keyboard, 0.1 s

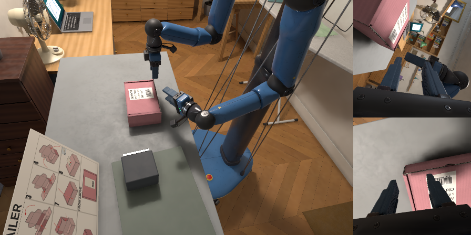R -63 690 876, 0 100 0, 21 0 -98, 55. L 7 671 704, -65 16 75, -26 -97 -2, 40. Base. Camera 833, 5 76 65, 100 -7 0

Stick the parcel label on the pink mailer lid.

R> z5
